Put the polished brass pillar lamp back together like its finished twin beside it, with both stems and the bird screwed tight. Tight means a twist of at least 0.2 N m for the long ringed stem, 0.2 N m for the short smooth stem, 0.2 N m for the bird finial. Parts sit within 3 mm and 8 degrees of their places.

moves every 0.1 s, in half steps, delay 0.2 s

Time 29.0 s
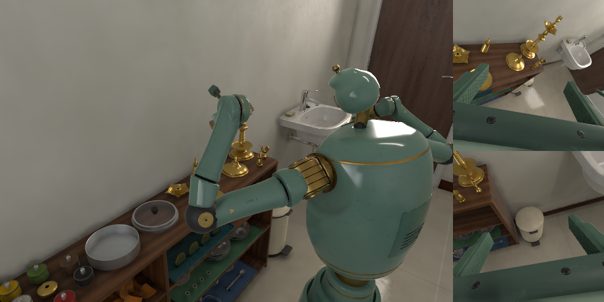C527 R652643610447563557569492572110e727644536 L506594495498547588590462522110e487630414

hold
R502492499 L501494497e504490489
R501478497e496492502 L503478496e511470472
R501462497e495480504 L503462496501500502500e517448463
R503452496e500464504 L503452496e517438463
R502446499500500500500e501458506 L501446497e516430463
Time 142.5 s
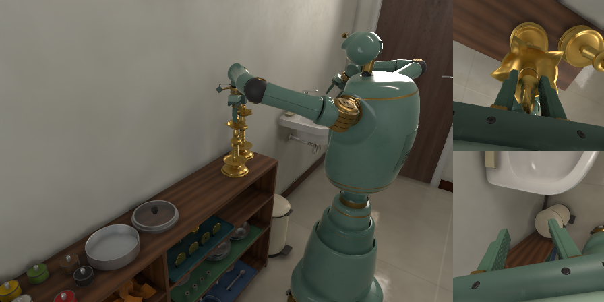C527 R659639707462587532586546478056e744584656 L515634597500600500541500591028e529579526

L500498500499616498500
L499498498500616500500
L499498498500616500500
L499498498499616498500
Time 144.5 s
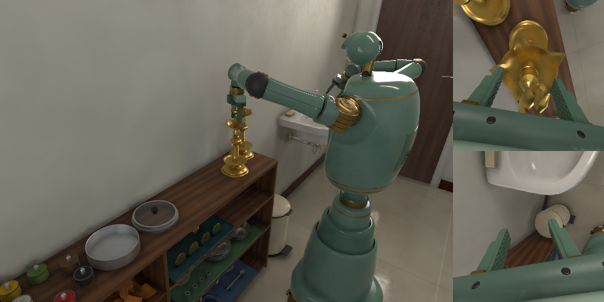C527 R659639707462587532586546478056e744584656 L515634597500600500542500409070e530574527

L499500498500386503500
L500498500501384502500
L503498500501384502500
L502500499501384502500
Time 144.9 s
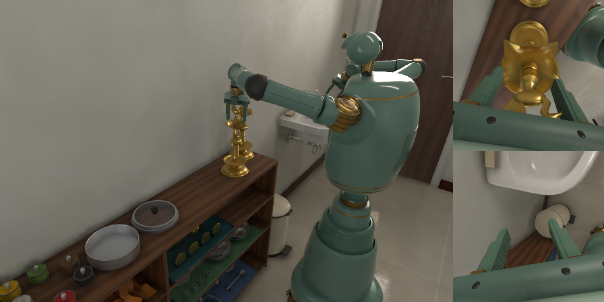C527 R659639707462587532586546478056e744584656 L514634597500600500597500476070e530576527

L500500500501384502500
L499500498500384500500
L502500499500392500460
L502500499500436500460
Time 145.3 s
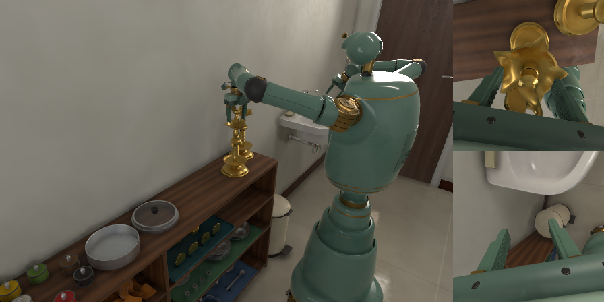C527 R659639707462587532586546478056e744584656 L515634597500600500579500561070e529578526

L500498500500482500460
L500500500500498500480
hold
hold
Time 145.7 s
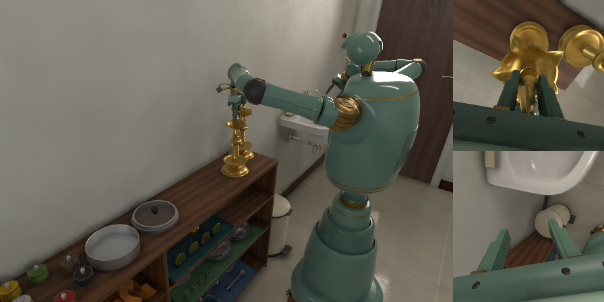C527 R659639707462587532586546478056e744584656 L515634597500600500539500592026e529579526

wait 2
L500500500500552500500
L500500500500602500500
L500500500500616500500
L500500500500616500500
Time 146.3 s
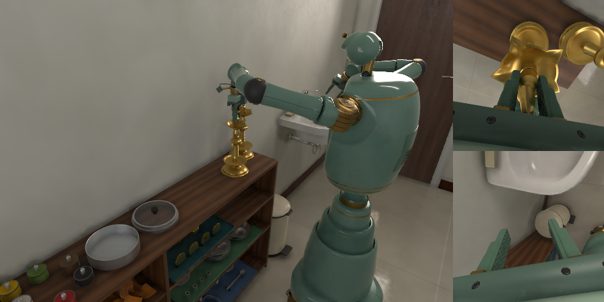C527 R659639707462587532586546478056e744584656 L515634597500600500553500585025e529579526

L499500498499616498500
L499500498499616498500
L499500498499616498500
L499500498499618498500
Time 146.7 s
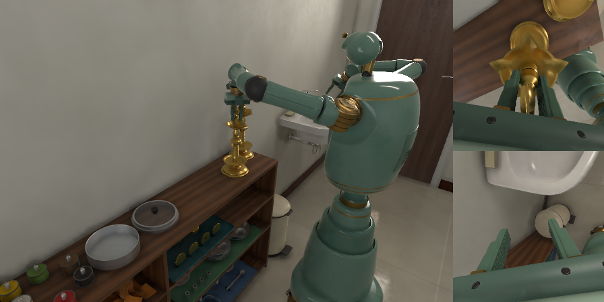C527 R659639707462587532586546478056e744584656 L515634597500600500599500511025e529577527

L499500498499616498500
L499500498499616498500
L497498500499616498500
L497498500499616498500
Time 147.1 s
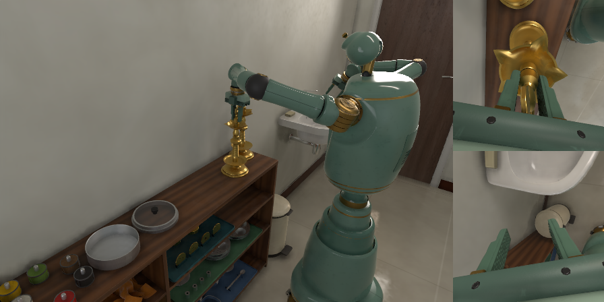C527 R659639707462587532586546478056e744584656 L515634597500600500571500429025e530575527

L497498500497616500500
L497498500498608501540
L497498500498566501540
L499500498498512501536
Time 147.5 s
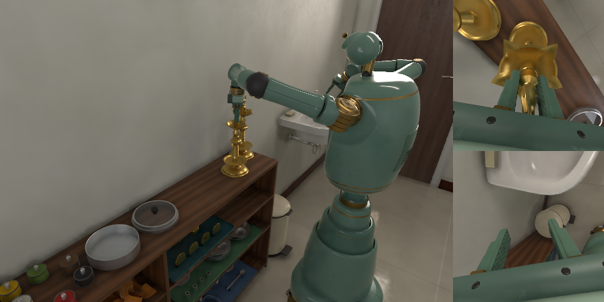C527 R659639707462587532586546478056e744584656 L515635597500600500489500401025e530574527

L500500500500452500500
L502498499500404500500
L502498499500386500500
L500500500501384502500
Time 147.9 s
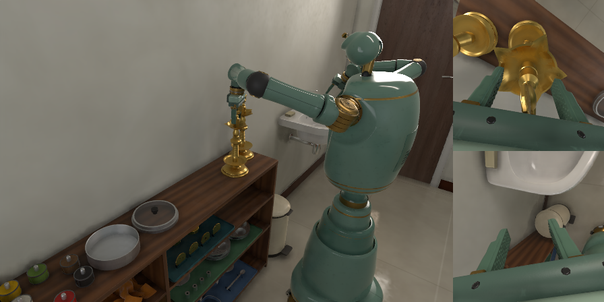C527 R659639707462587532586546478056e744584656 L514635597500600500477500403070e531574527

L500500500501384502500
L502500499501384502500
L500500500501384502500
L500498500501386502500
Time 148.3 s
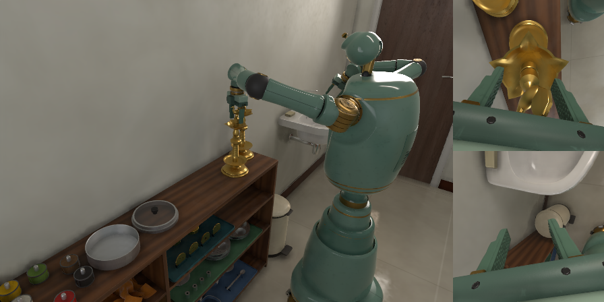C527 R659639707462587532586546478056e744584656 L515634597500600500561500421070e530575527

L502498499500386500500e500500500
L502500499500384500500
L500500500501384502500
L500500500501382502500
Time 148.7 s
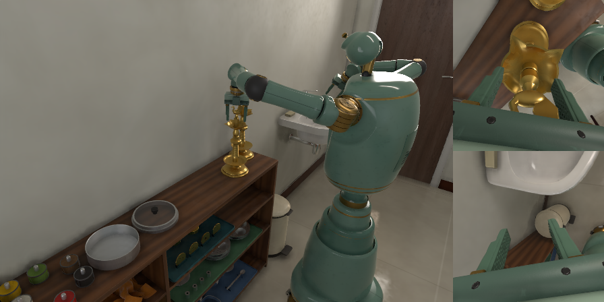C527 R659639707462587532586546478056e744583656 L515634597500600500600500498070e530576527

L502498499501384502500
L500500497498392501460
L500500500500436500460
L500500500500488500460
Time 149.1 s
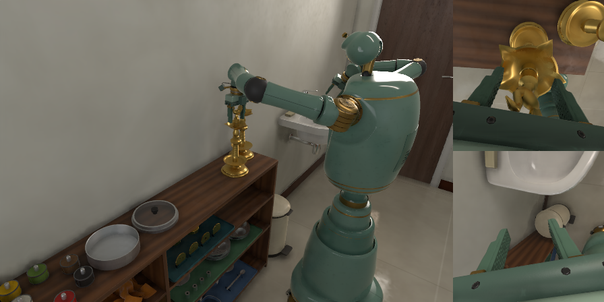C527 R659639707462587532586546478056e744583656 L515634597500600500564500577070e529578526

L502500499500548500483
L502500499500596500500
L502500499499614498500
L500500497499618498500
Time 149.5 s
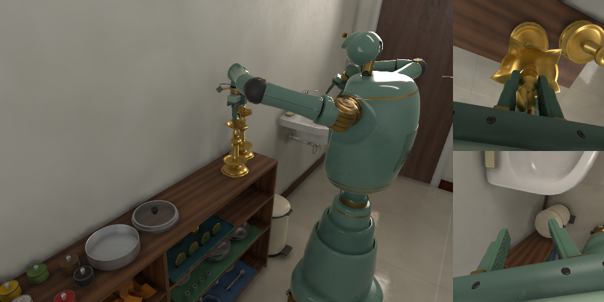C527 R659639707462587532586546478056e744583656 L515635597500600500554500584025e529579526

L500500497500616500500
L499500498500616500500
L499500498499616498500
L499498498499616498500
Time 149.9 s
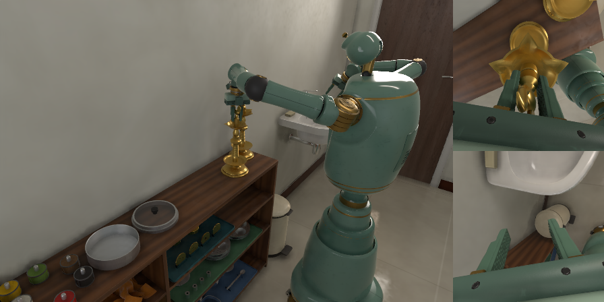C527 R659639707462587532586546478056e744583656 L515635597500600500599500511025e530577526

L499498498499616498500
L498498497499618498500
L496498498499618498500
L496498498497616500500
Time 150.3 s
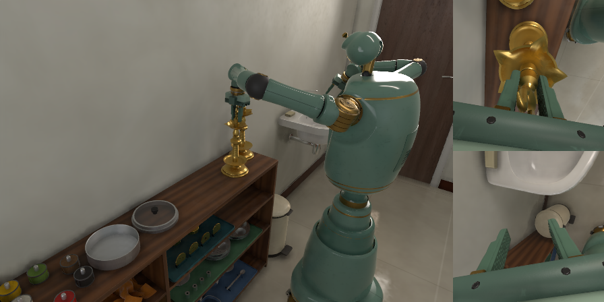C527 R659639707462587532586546478056e744583656 L515635597500600500571500430025e530575527

L496498498498616501500
L497498500500608500540
L497498500500566500540
L497500500498512501536
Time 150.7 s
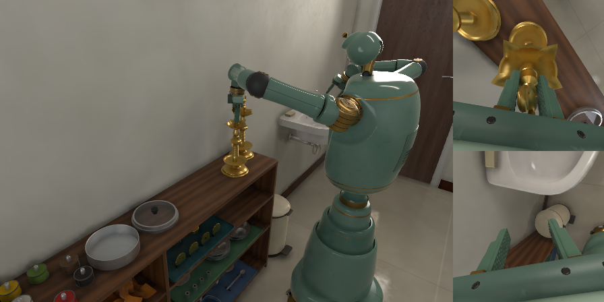C527 R659639707462587532586546478056e744583656 L515635597500600500489500401025e531573527

L500500500498452501500
L500498500501404502500
L500498500501388502500
L502500499501384502500
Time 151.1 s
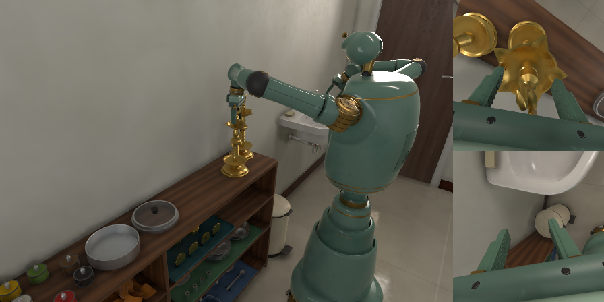C527 R659639707462587532586546478056e744583656 L515635597500600500477500403070e531573527

L502500499501384502500
L502500499500384500500
L500500500500384500500
L500500500501384502500
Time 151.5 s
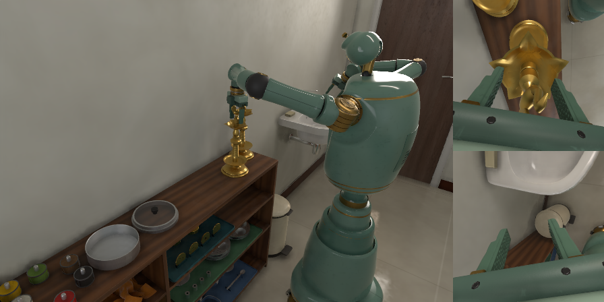C527 R659639707462587532586546478056e744583656 L515635597500600500560500420070e530575527

L502498499501384502500
L502498499501384502500
L500500500501384502500
L500500500501384502500
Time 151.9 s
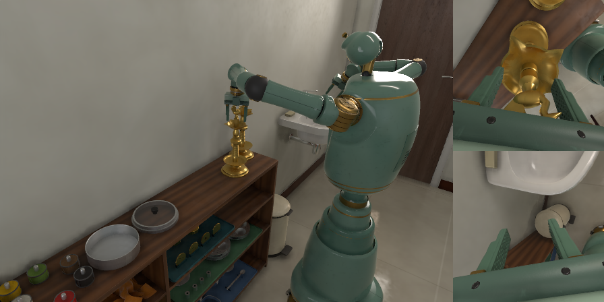C527 R659639707462587532586546478056e744583656 L515635597500600500600500498070e530577527

L500500500500386500500e500502500
L500500497500394500460
L502498499500434503460
L500498500500488500460
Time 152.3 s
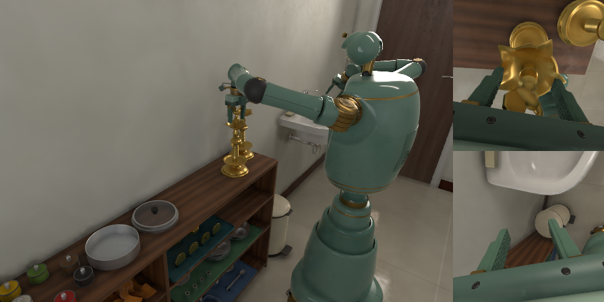C527 R659639707462587532586546478056e744583656 L515635597500600500565500576070e529578526

L500498500500544500484
L500500500500586500500
L500500500500604500500
L500500500499606498500
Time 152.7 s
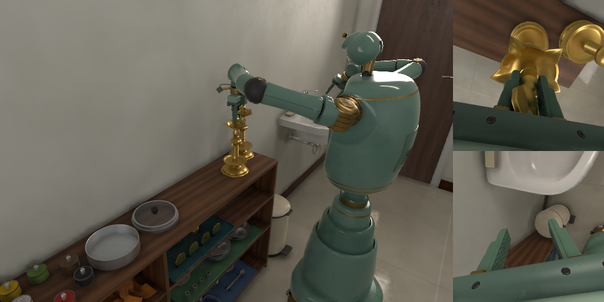C527 R659639707462587532586546478056e744583656 L515635597500600500553500585025e529578526

L499500498499606498500
L499500498500604500500
L499498498500604500500
L499498498500606500500
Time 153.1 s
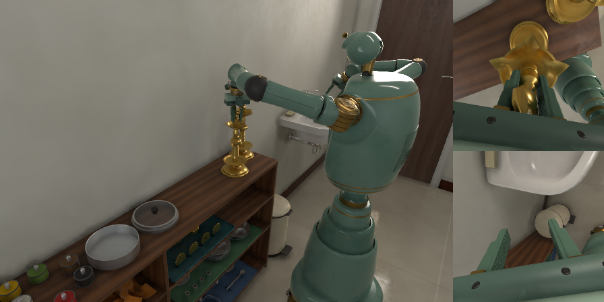C527 R659639707462587532586546478056e744583656 L515635597500600500598500520025e530577527

L499498498499604498500
L499498498499604498500
L497500500499606498500
L497498500499604498500
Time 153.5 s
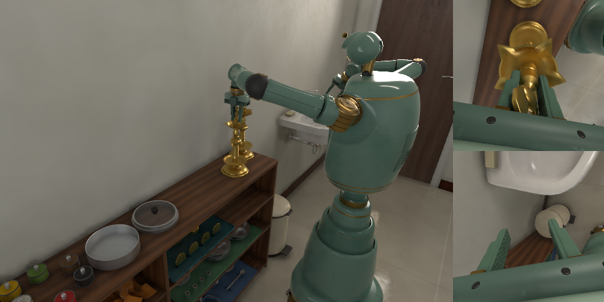C527 R659639707462587532586546478056e744583656 L515635597500600500582500443025e530575527

L497498500499604498500
L497498500497606500500
L497498500497606500500
L497498500497598500500
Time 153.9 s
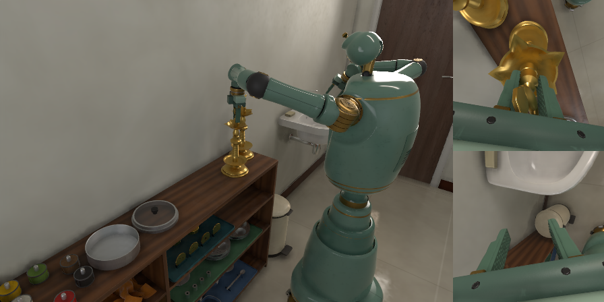C527 R659639707462587532586546478056e744583656 L515635597500600501516501401025e530574527

L497498500497560500500
hold
L497498500497502500500
hold
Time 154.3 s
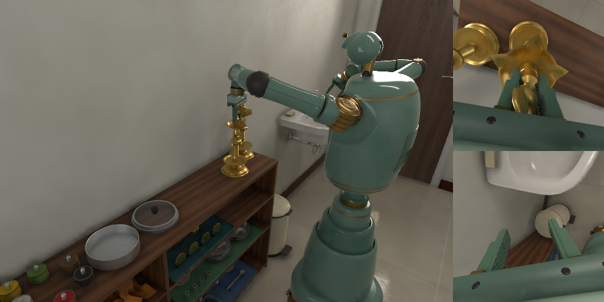C527 R659639707462587532586546478056e744583656 L515635597500600501451501413025e531573527

L497498500497500500540
L499498498497498500540
L499498498497488500540
L502500499498448501512
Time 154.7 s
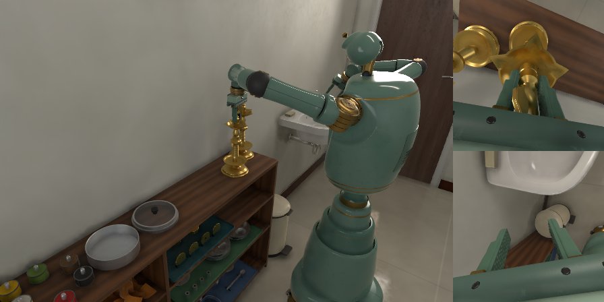C527 R659639707462587532586546478056e744583656 L515635597500600501450501413043e531573527

L502500499500406500500
L502500499500388500500
L500500500501384502500
L500498500501384502500
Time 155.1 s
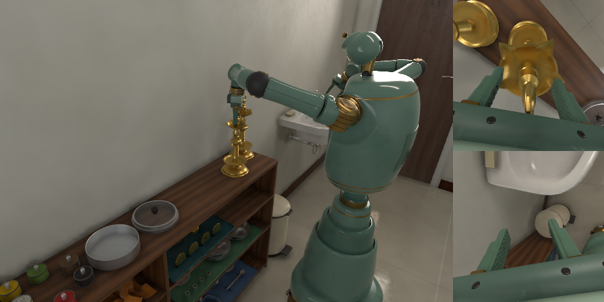C527 R659639707462587532586546478056e744583656 L515635597500600500498500400070e531573527

L502500499501384502500
L502500499501384502500
L502498499500384500500
L500498500500384500500
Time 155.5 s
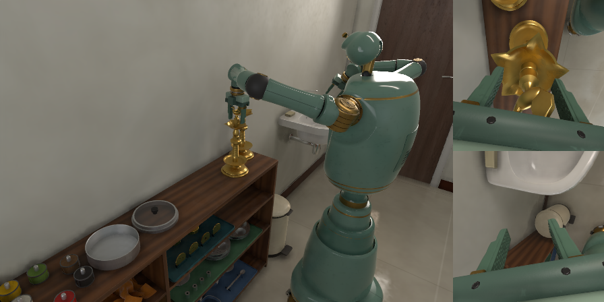C527 R659639707462587532586546478056e744583656 L515635597500600500577500436070e530575527

L500500500501384502500
L502500499501384502500
L502500499501384502500
L500500500501384502500
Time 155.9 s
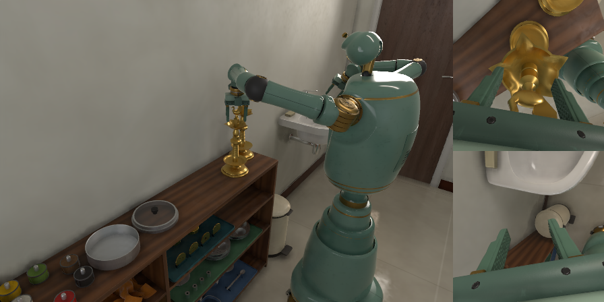C527 R659639707462587532586546478056e744583656 L515635597500600500598500520070e529577527

L500500500500392500460
L499500498500434500460
L502498499500486500460
L502498499500538500479
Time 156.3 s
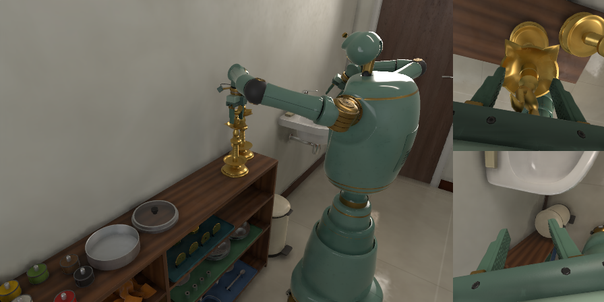C527 R659639707462587532586546478056e744583656 L515635597500600500553500585050e529579526

L502500499500578500500
L500500500500592500500
L500498500500592500500
L500498500498594501500
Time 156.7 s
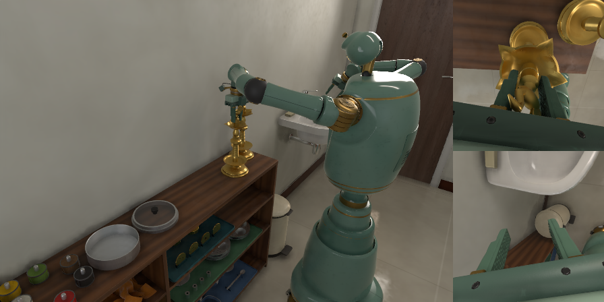C527 R659639707462587532586546478056e744583656 L515635597500600500579499561026e529579526

L500498500498594501500
L500498500498592501500
L500498500500592500500
L500498500500594500500
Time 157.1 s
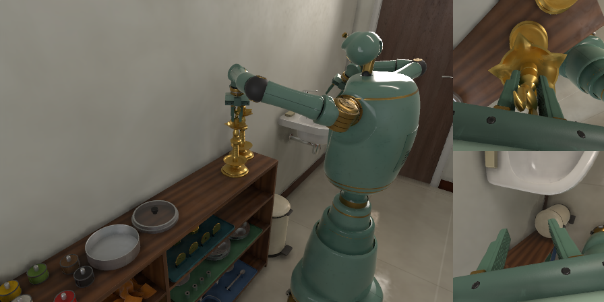C527 R659639707462587532586546478056e744583656 L515635597500600500600500493025e529577526

L500498500500586500500
L500498500500554500500
hold
hold
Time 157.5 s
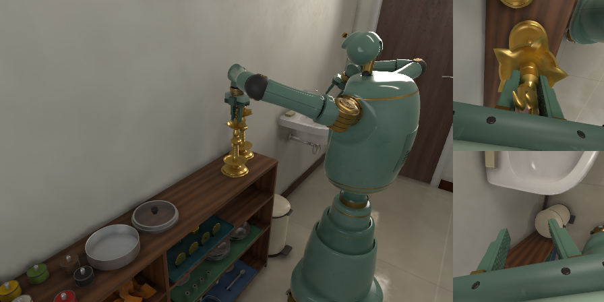C527 R659639707462587532586546478056e744583656 L515635596500600500576500435025e530576526

hold
L501498502498504501540
L501498502498504501540
L500498500500502500533
hold
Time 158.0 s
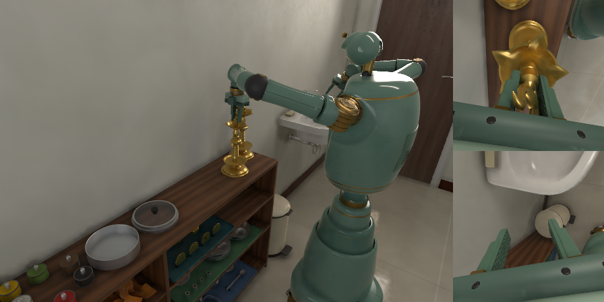C527 R659639707462587532586546478056e744583656 L515635597500600500574500432037e530575527

L500500497
hold
L502488499
L500470500
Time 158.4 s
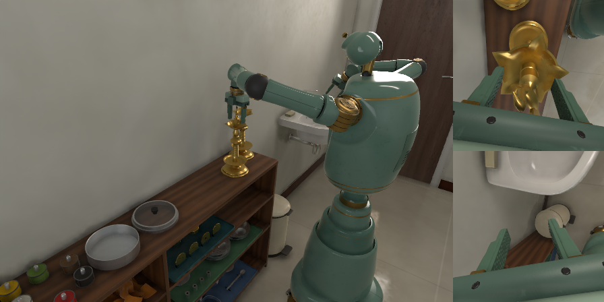C527 R659639707462587532586546478056e744583656 L515635597500600500573500432070e530575527

L500446500
L500422500
L501418494501500502500
L500430487504498505500
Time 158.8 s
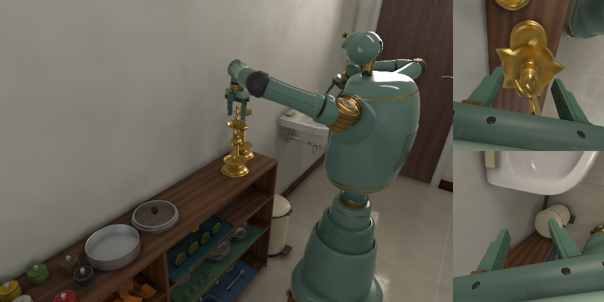C527 R659639707462587532586546478056e744583656 L515628597500600500573500432070e531572527

L498450466512498508500
L497466436522498515500
L501488415529496517500
L510518407532498518500
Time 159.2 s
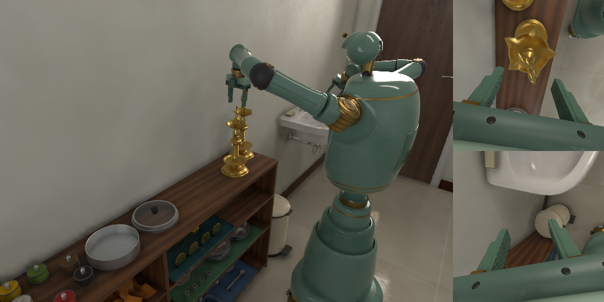C527 R659639707462587532586546478056e744583656 L515613593496600505573506432070e533565521

L517546412530500515500
L522568421524502511500
L525578432520504509500
L525580439519504508500
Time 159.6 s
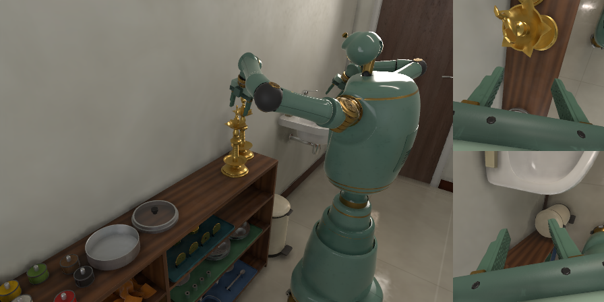C527 R659639707462587532586546479056e744583656 L516617574482594528572532438070e536576488

L522566451515502506500
L517546466510502502500
L509528480506502501500
L504512492
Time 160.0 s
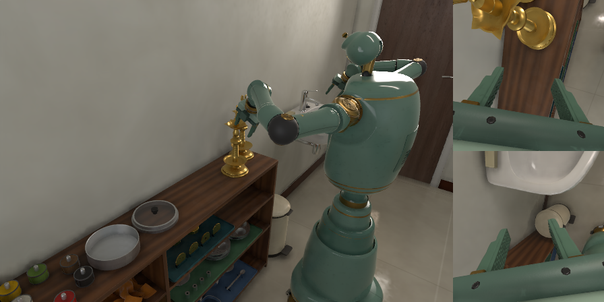C527 R659639707462587532586546479056e744583656 L521633561477588542568545442070e546593467

hold
hold
hold
hold
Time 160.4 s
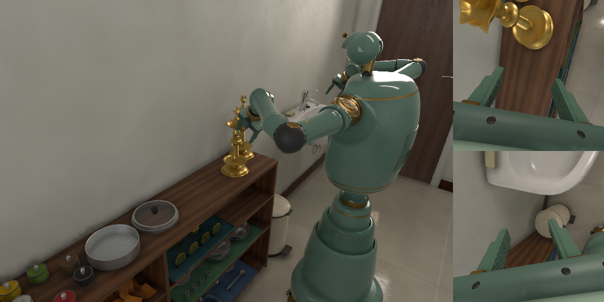C527 R659639707462587532586546478056e744583656 L522637558477586545567547443070e549596463

hold
hold
hold
hold
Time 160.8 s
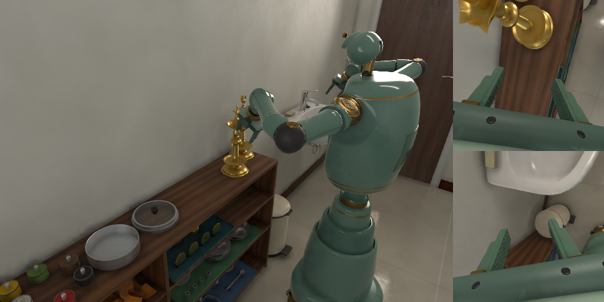C527 R659639707462587532586546478056e744583656 L522637558477587544567547443070e549596464

hold
hold
hold
hold
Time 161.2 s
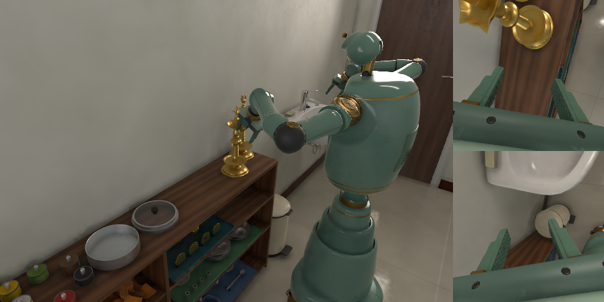C527 R659639707462587532586546478056e744583656 L522637558477587544567547443070e549596464

done
